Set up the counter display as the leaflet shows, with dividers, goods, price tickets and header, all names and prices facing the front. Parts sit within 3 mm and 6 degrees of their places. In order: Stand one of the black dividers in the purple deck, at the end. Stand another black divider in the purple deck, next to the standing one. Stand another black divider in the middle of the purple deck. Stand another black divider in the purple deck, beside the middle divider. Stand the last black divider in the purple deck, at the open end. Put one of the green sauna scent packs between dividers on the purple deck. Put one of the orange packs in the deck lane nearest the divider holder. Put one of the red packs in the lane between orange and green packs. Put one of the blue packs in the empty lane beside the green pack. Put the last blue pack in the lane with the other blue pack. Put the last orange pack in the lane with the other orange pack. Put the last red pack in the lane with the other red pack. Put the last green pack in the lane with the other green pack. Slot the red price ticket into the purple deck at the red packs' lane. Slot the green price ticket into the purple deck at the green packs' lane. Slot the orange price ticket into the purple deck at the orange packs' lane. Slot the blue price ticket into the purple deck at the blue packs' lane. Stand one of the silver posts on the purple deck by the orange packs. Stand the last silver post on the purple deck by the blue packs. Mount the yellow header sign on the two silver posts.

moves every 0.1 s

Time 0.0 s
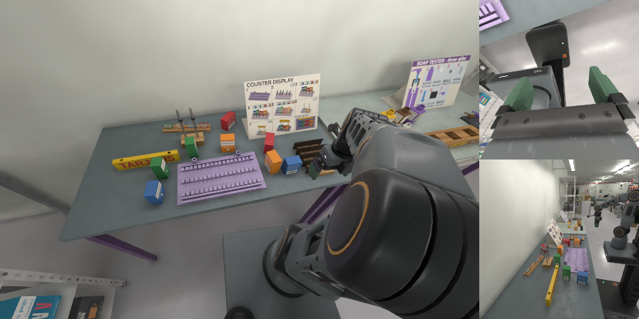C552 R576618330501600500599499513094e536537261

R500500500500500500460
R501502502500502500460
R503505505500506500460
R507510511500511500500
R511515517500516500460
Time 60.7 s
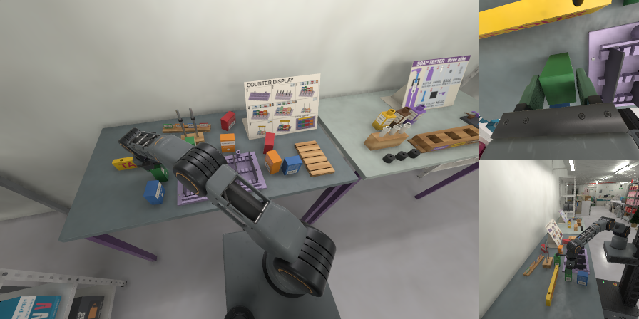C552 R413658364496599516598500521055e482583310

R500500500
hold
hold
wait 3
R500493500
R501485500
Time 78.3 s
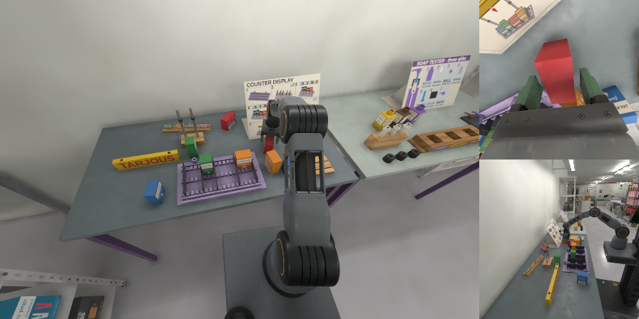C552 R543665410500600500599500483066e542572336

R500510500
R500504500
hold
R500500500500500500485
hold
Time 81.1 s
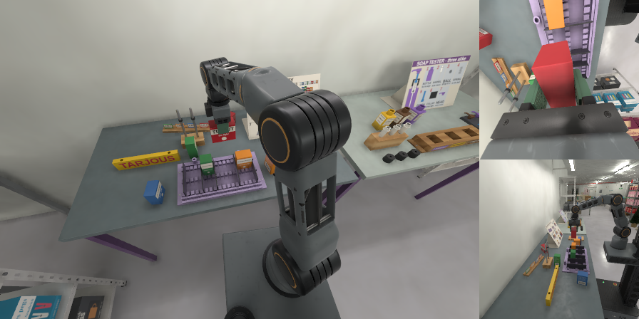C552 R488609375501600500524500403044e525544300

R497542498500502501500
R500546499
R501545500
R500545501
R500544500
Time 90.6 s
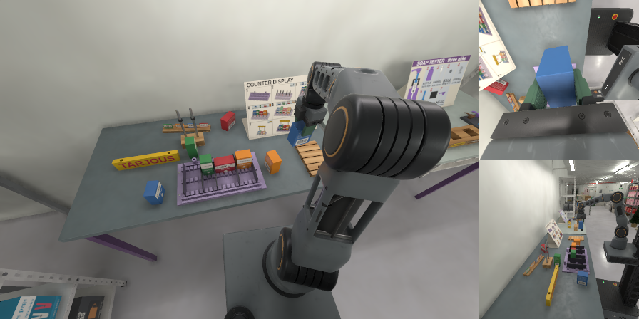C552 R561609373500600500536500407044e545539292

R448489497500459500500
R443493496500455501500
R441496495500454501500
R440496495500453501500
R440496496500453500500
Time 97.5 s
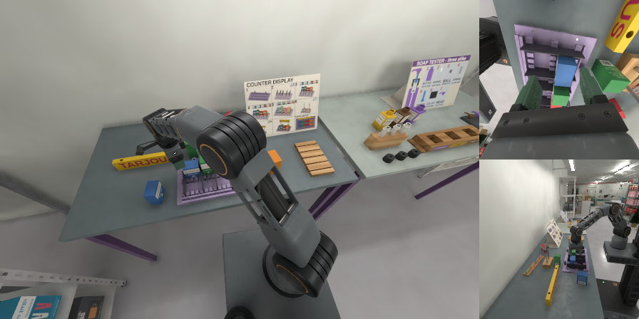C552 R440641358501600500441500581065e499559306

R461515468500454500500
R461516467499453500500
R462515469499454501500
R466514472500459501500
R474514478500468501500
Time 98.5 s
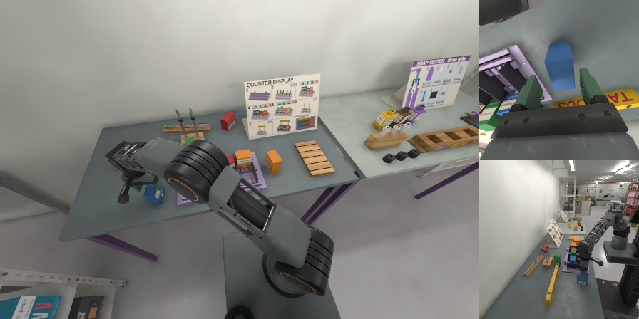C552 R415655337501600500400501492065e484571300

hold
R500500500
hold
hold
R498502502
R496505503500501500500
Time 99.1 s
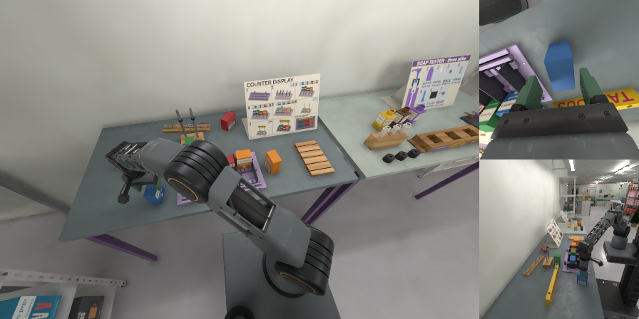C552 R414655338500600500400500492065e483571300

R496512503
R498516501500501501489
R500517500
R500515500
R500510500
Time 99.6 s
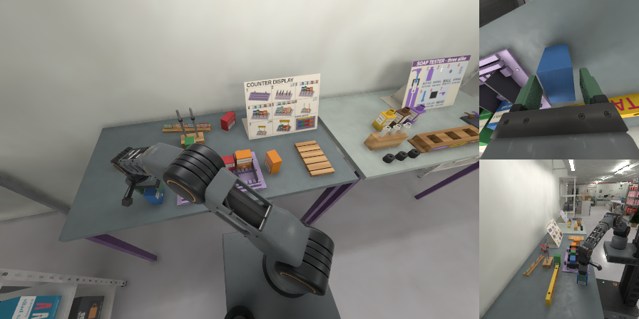C552 R414663338500600500400500494064e481575301

R500506500
hold
hold
R500500500500500500485
hold
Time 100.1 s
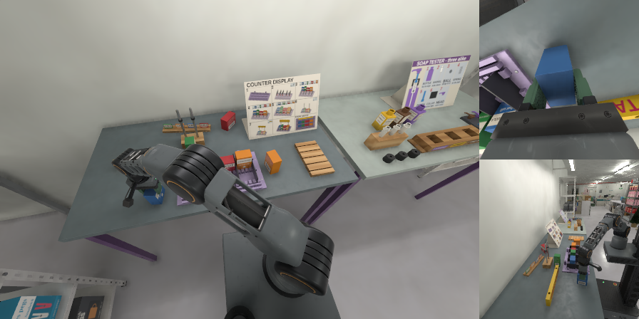C552 R414664338500600500400500494045e481576302

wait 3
R500500500500500500494
hold
hold
R501492500
R501482500
R500466500
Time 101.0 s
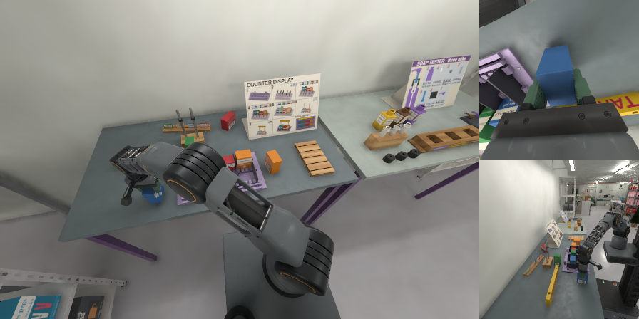C552 R414659338500600500400500494044e482574301

R502454499500501500500
R509450497500507500500
R519457493500516500500
R533473489500528499500
R544488486499538499500
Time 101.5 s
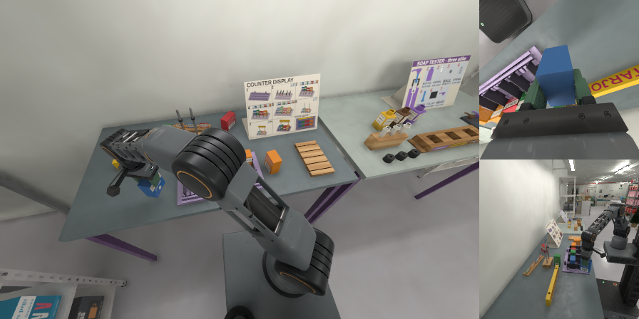C552 R424639335500600501403500523044e492560297

R549497492499544500500
R548500501500546500500
R544501516500546499500
R539501528500546499500
R533501534500541499500
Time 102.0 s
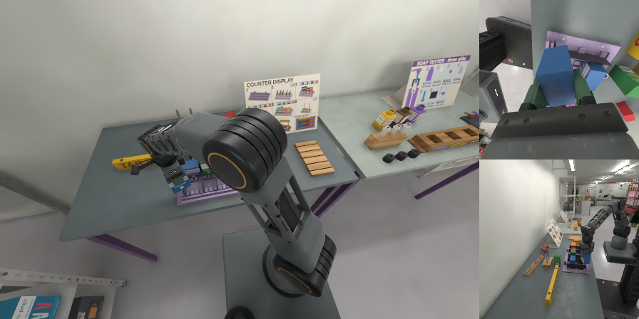C552 R447639341500600500451500587044e506549295

R526502532500534499500
R517507522500523499500
R509511512500512500500
R504510504500505500500
R501506501
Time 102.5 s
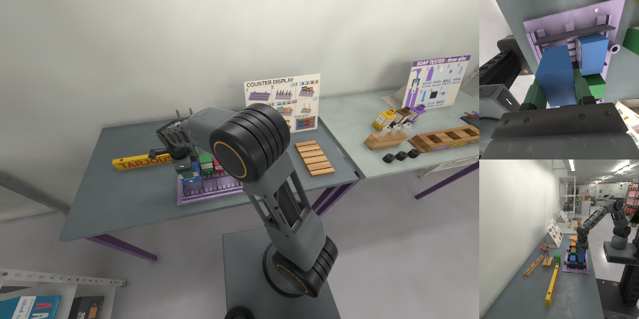C552 R453643349501600500479500598044e508550300

R500503500
hold
R500500499
hold
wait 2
R499502500500499500500
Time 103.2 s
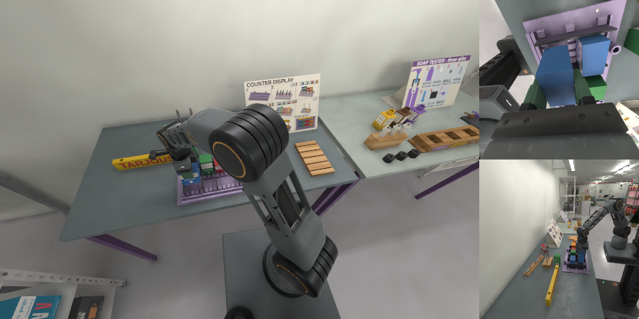C552 R453644349501600500479500598044e507551300

R498505500
R499509500
R500512500501500500500
R501518500
R500522500
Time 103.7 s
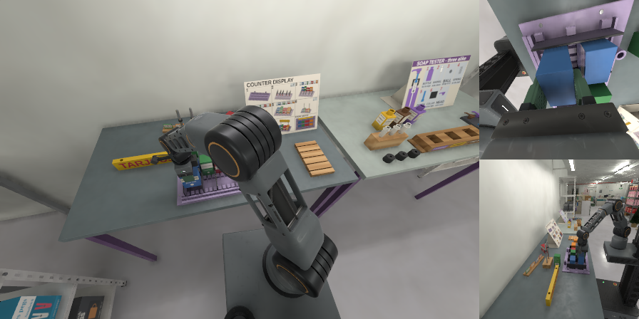C552 R453651349501600501478500598044e505552302

R500523500
R500521500
R501516500
R501510500
R500506500
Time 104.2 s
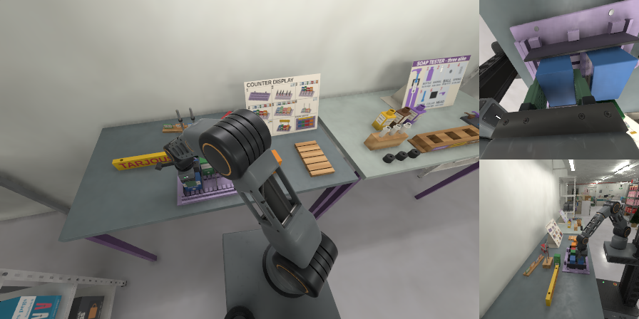C552 R453660349501600501478500598044e502556304

R500503500
R500501500
hold
hold
R500499500500500500500
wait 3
R500500500500500500510
R500500500500500500508
hold
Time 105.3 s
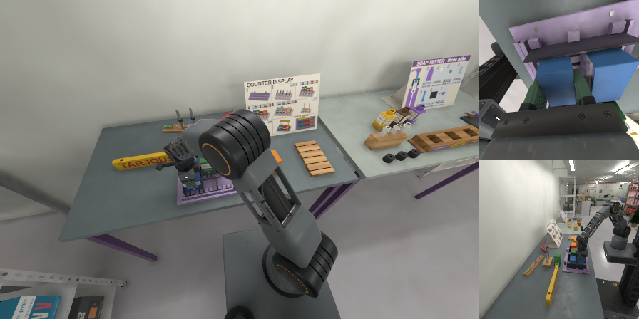C552 R453661349500600501478499598044e502556305

hold
hold
hold
R500497500
R500491500500500499500
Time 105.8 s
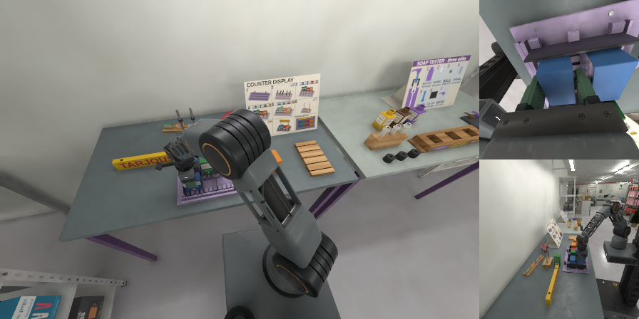C552 R453660349500600501478499598052e502556305

R501480500
R501465499
R504455501500501500514
R511455503500505500500
R523465508499510500500
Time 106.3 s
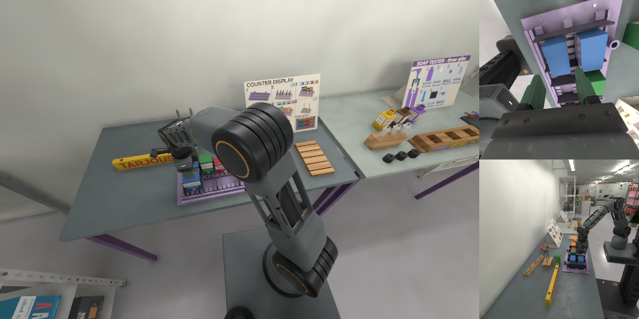C552 R455643350501600501481499598052e509550299

R539483512499517500500
R552497516500523500500
R558505518500526500500
R560507519500527500500
R561508519500528500500
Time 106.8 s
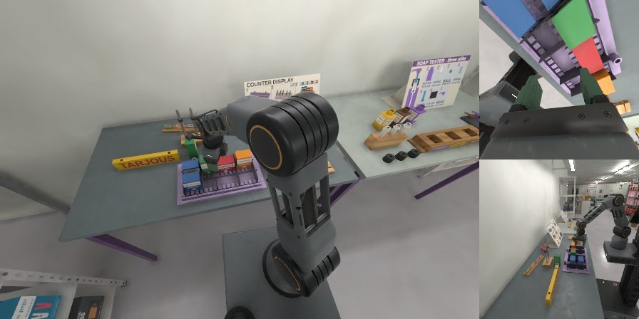C552 R484640359500600500526500597066e522544298

R561508519500528500500
R560509520500527499500
R561509520500527499500
R561508520500527500500
R561508519500527500500
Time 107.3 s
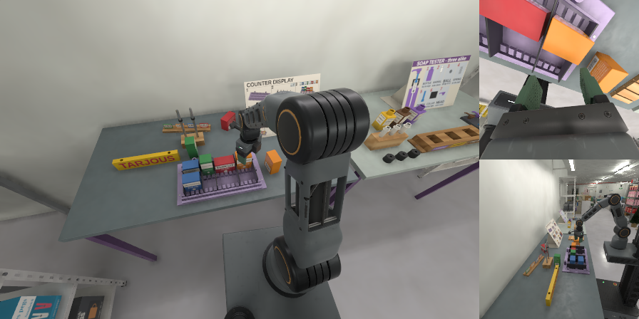C552 R516644369499600499569501572066e532543302

R561509520500527499500
R559509520500527499500
R553507518501524499500
R543508514501519499500
R526512509501512499500
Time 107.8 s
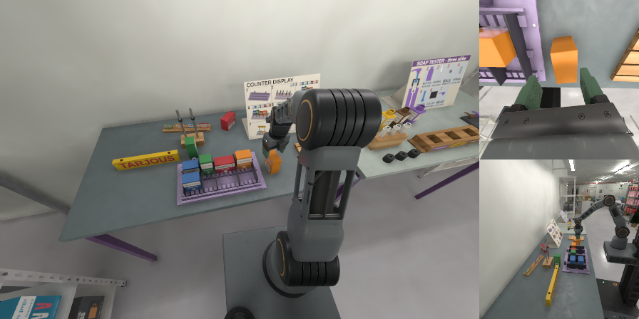C552 R541648377500600500591500540066e541546309

R513514505500506500500
R504510502
R501505501
hold
hold
hold
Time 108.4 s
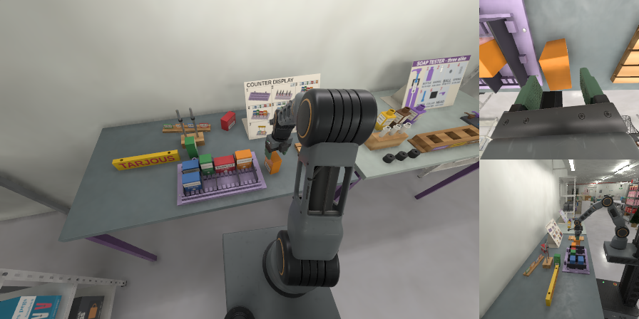C552 R545652378500600500593500536066e542548312

R498504500
R497509500
R498513500
R500515500500500500489
R500516500
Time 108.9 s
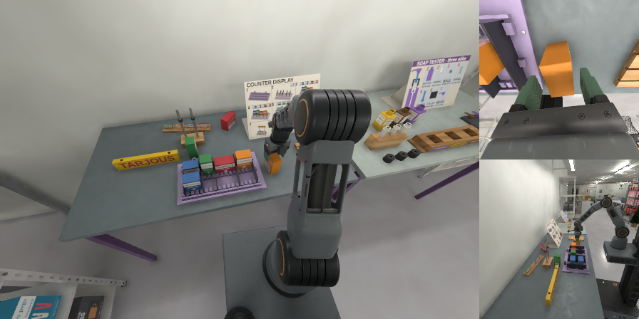C552 R544657378500600500593500536066e542550315

R500516500
R500510500
R500504500
hold
R500500500500500500484
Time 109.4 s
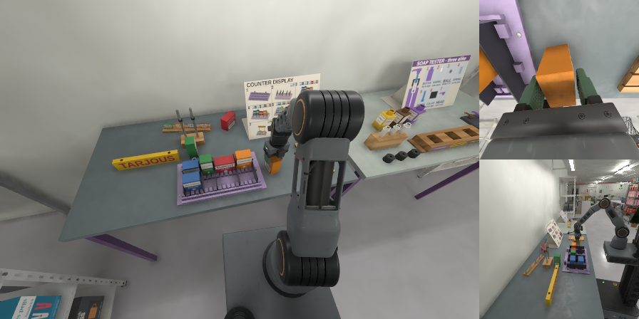C552 R544662378500600500593500536055e542552317

hold
hold
hold
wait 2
R500493500
R500483500
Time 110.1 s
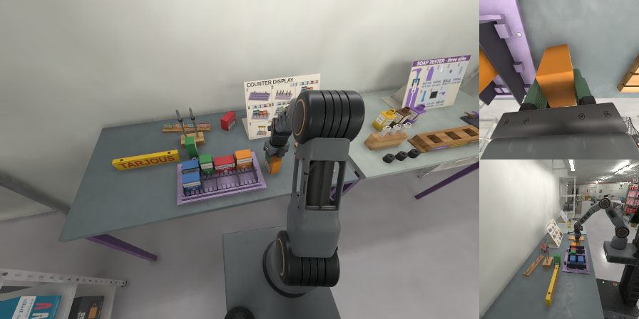C552 R544661378500600500593500536044e542551316

R500467500
R500455499500501500500
R497452493500507500500
R494458486500515500500
R489473477500526500500
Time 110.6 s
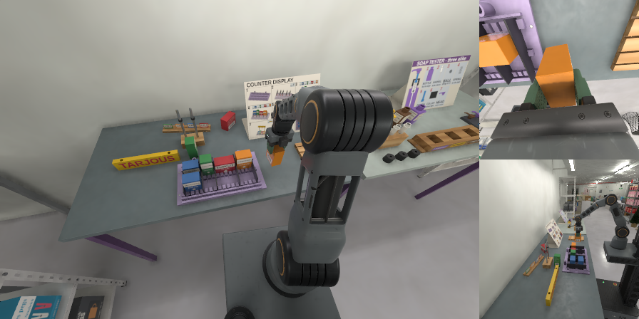C552 R543640375500600500597500526044e542543303

R485488470500536500500
R481497468499542500500
R478499470499545500500
R474501477500546500500
R470501487500546500500
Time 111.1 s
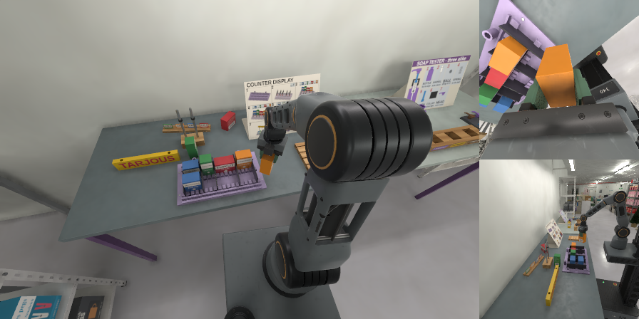C552 R532637361501600501588500453044e539539290

R465500497500546501500
R462500504500546501500
R464501507500541500500
R470502507500533500500
R480507505500522500500
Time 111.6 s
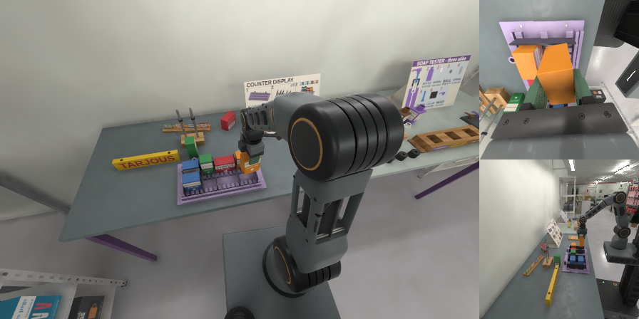C552 R514637362501600500533500406044e534540293

R490511503500512501500
R496510502500505501500
R499506501
R500503500
hold
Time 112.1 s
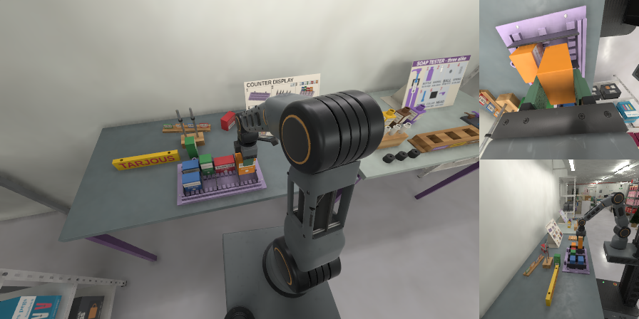C552 R511641362500600500522500402044e533541297

R501501500
hold
R500500500
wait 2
R502500499
R504501498500501499500
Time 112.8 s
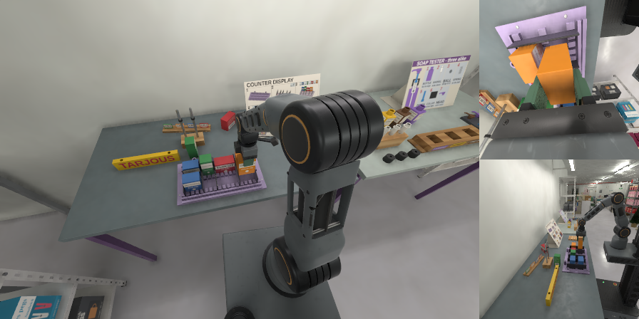C552 R512642362500600500522500402044e533541296

R503506498
R501512500
R500519500
R501523500
R501523500
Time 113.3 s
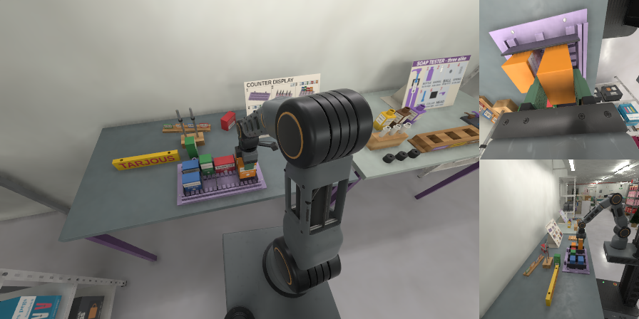C552 R512649362501600500521500402044e531543300

R500521500
R500516500
R500511500
R501506500
R500503500
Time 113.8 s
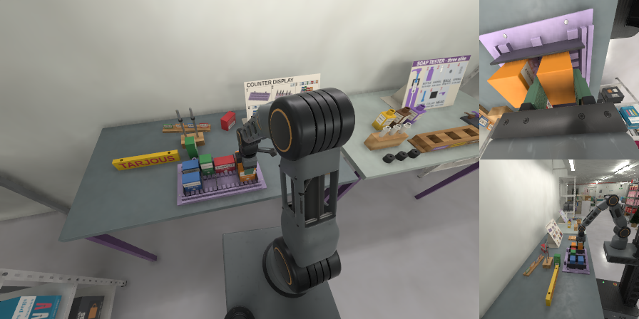C552 R513657362501600500521500402044e530545305

R500501500
hold
R500501500
hold
R500501500500500500510
R500501500500500500508
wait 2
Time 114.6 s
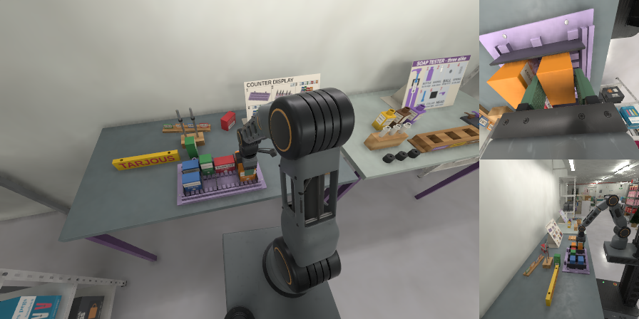C552 R513657362501600500521500402054e530545305

hold
hold
R500499500
R500495500
R500490500
R500481500
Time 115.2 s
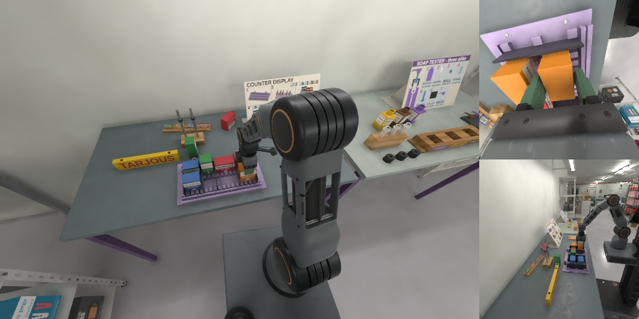C552 R513654362501600500521500402052e530545304

R500475500
R500478500
R500485500
R500493500
hold
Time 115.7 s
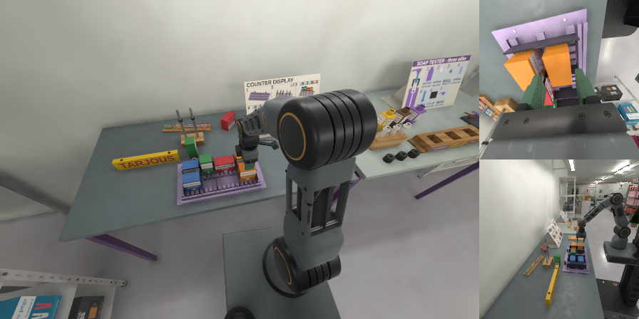C552 R513646362501600501521500402052e532542299

hold
hold
B504500500
B515500500
B530500500
B544500500
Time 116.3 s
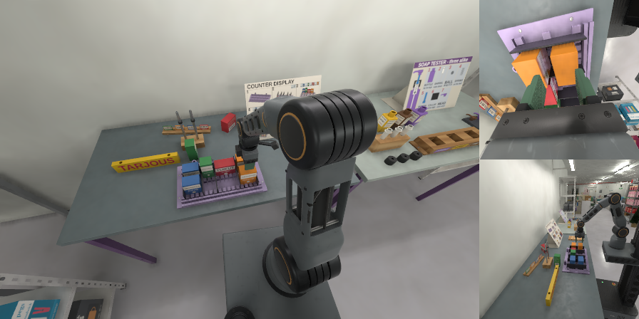C552 R513646362501600501521501402052e532542299

B553500500
B557500500
B556500500
B549500500
B538500500
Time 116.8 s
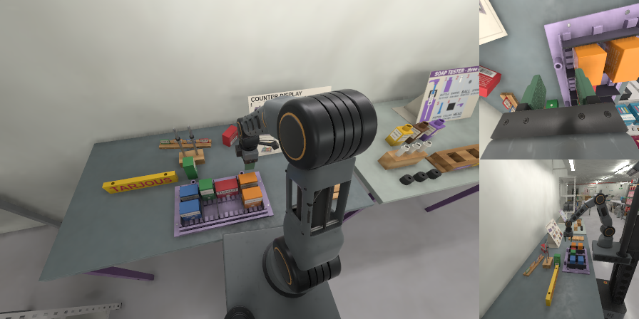C552 R513646362501600500521500402052e532542298

B523500501
hold
hold
hold
hold
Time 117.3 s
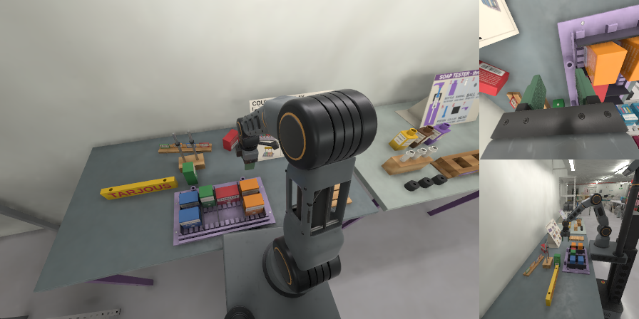C552 R513646362501600501521500402052e532542299

hold
hold
R497501507500497500514
R494502518500493500500
R488504534500486500500
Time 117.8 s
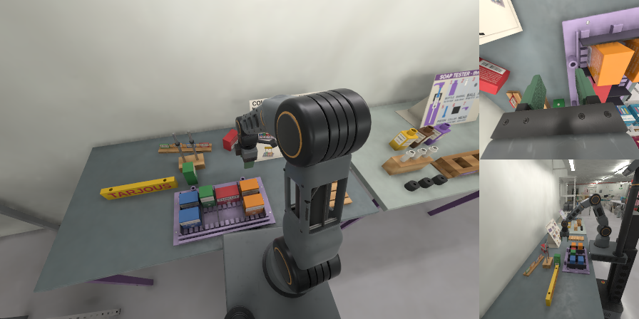C552 R512646364501600501524500403052e531543301

R483505548500480500500
R480507558500476500500
R478508562500474501500
R478508564500473501500
R478507564500473501500
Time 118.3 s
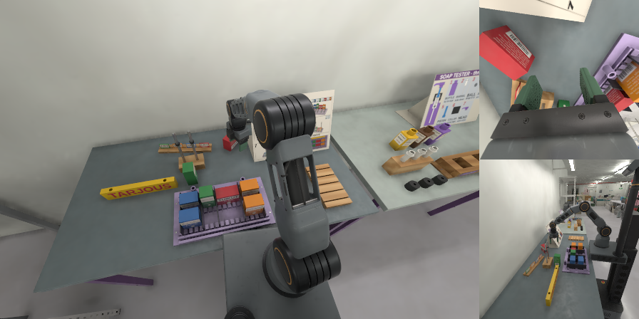C552 R501650394501600500563500423066e524559323

R479507560500475501500
R482507552501478500500
R488511535501485500500
R493514518501492500500
R498511507
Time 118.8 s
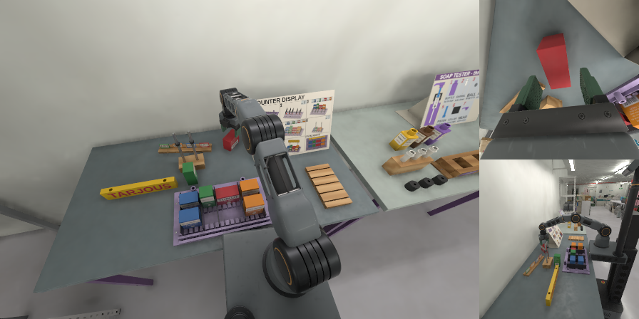C552 R494656416501600500585499447066e518583338

R499505502
R500502501
hold
hold
hold
R500505500500501501500
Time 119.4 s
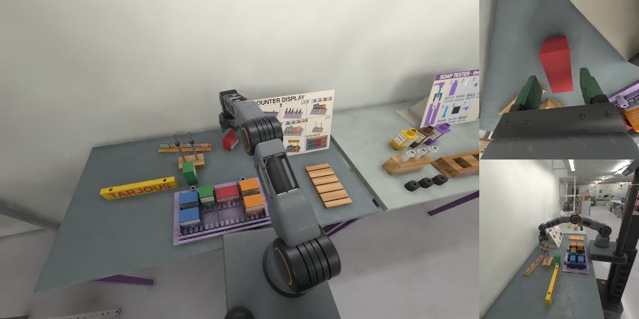C552 R493657417501600500585500448066e518585339

R500510501
R500514501500501500500
R500514500500501500489
R500516499
R500516500500500500500
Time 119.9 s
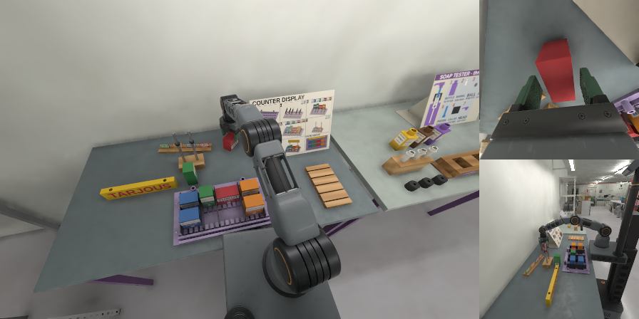C552 R493664417500600500584500446066e518587340

R500511500
hold
R500500500
R500500500500500500484
hold
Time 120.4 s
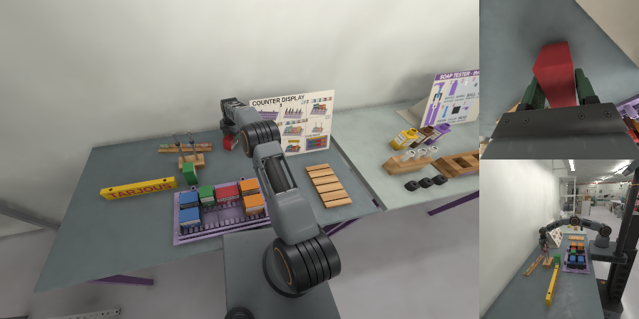C552 R493667417500600500584500446047e518589340

hold
hold
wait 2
R500493500
R500484500
R500468498500498500500
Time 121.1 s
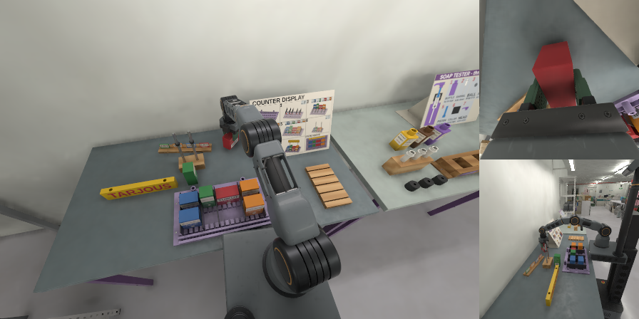C552 R493663417500600500584500446044e518588340

R499457493500495500500
R495455480500487500500
R492460465500478500500
R489468452500469500500
R487476445500464500500
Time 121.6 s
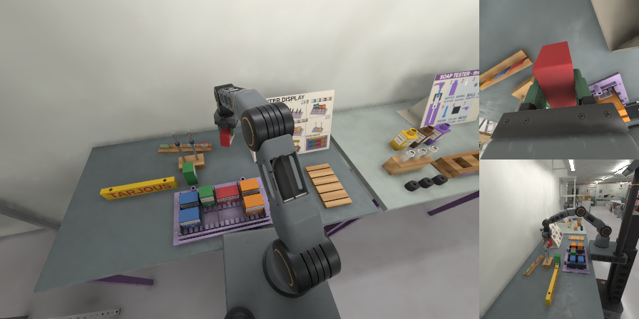C552 R489642401500600501598500480044e519567328

R487481442499461500500
R488481440499460499500
R491480440499460499500
R494480440499460500500
R499480441499460500500
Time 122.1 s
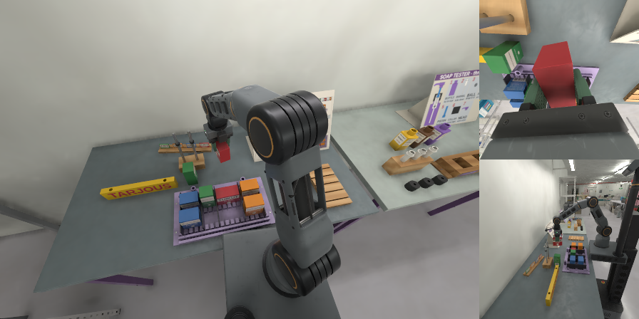C552 R485633374500600500590500544044e522547305

R503480440499460500500
R507481440500459500500
R510481440500459500500
R514481442499460500500
R516481443499461499500
